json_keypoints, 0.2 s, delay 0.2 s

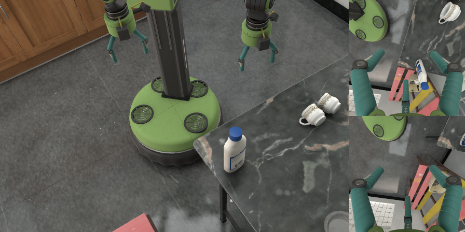R 406 76 357, 0 0 -100, 0 100 0, 102. L 315 455 283, 0 0 -100, 0 100 0, 102. Camera 1104 506 1082, -53 -25 -81, -26 96 -12
{"right": {"points": [405.6, 76.0, 476.6, 405.7, 15.0, 356.6, 405.6, 137.0, 356.6]}, "left": {"points": [315.0, 455.4, 403.5, 314.8, 516.3, 283.4, 315.1, 394.3, 283.5]}}

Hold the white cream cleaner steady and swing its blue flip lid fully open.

{"right": {"points": [405.8, 75.9, 433.5, 405.9, 15.0, 313.5, 405.8, 137.0, 313.6]}, "left": {"points": [315.2, 455.4, 360.4, 315.0, 516.3, 240.4, 315.3, 394.3, 240.5]}}
